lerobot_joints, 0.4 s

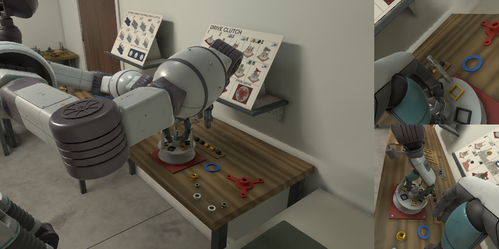R joints 3 93 26 110 119 -68 -43, 560 -452 277, 0 0 -100, 49 87 0, 54, tips 22 21 153, 34 95 155, 9 95 154. L joints 86 10 -78 109 33 -93 68, 598 -228 95, 1 1 -100, -94 34 0, 32, tips 20 -30 153, 34 -82 154, 8 -84 154. Torso joints 491. Base. Camera -63 -1185 702, 54 73 -42, 80 -60 0
{"right_j1.pos": 3.2, "right_j2.pos": 92.9, "right_j3.pos": 26.2, "right_j4.pos": 109.8, "right_j5.pos": 119.4, "right_j6.pos": -68.1, "right_j7.pos": -42.7, "right_grip.pos": 45, "right_thumb_x.pos": 21.6, "right_thumb_y.pos": 20.5, "right_thumb_z.pos": 153.2, "right_index_x.pos": 33.5, "right_index_y.pos": 95.0, "right_index_z.pos": 154.6, "right_middle_x.pos": 8.6, "right_middle_y.pos": 94.7, "right_middle_z.pos": 154.4, "left_j1.pos": 86.3, "left_j2.pos": 10.1, "left_j3.pos": -78.1, "left_j4.pos": 109.3, "left_j5.pos": 32.6, "left_j6.pos": -92.7, "left_j7.pos": 68.3, "left_grip.pos": 27, "left_thumb_x.pos": 20.3, "left_thumb_y.pos": -30.1, "left_thumb_z.pos": 152.8, "left_index_x.pos": 33.8, "left_index_y.pos": -81.5, "left_index_z.pos": 154.0, "left_middle_x.pos": 8.4, "left_middle_y.pos": -83.9, "left_middle_z.pos": 154.3, "t1.pos": 491.4, "forward.pos": 0.0, "left.pos": 0.0, "turn_left.pos": 0.0}

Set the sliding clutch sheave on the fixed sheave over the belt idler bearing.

{"right_j1.pos": 3.2, "right_j2.pos": 92.8, "right_j3.pos": 26.2, "right_j4.pos": 109.8, "right_j5.pos": 119.4, "right_j6.pos": -68.1, "right_j7.pos": -42.7, "right_grip.pos": 46, "right_thumb_x.pos": 21.6, "right_thumb_y.pos": 20.6, "right_thumb_z.pos": 153.2, "right_index_x.pos": 33.3, "right_index_y.pos": 95.2, "right_index_z.pos": 154.6, "right_middle_x.pos": 8.5, "right_middle_y.pos": 94.6, "right_middle_z.pos": 154.3, "left_j1.pos": 86.3, "left_j2.pos": 10.0, "left_j3.pos": -78.1, "left_j4.pos": 109.3, "left_j5.pos": 32.7, "left_j6.pos": -92.9, "left_j7.pos": 68.4, "left_grip.pos": 30, "left_thumb_x.pos": 20.7, "left_thumb_y.pos": -28.0, "left_thumb_z.pos": 153.0, "left_index_x.pos": 33.7, "left_index_y.pos": -82.5, "left_index_z.pos": 154.0, "left_middle_x.pos": 8.2, "left_middle_y.pos": -85.6, "left_middle_z.pos": 154.3, "t1.pos": 491.4, "forward.pos": 0.0, "left.pos": 0.0, "turn_left.pos": 0.0}
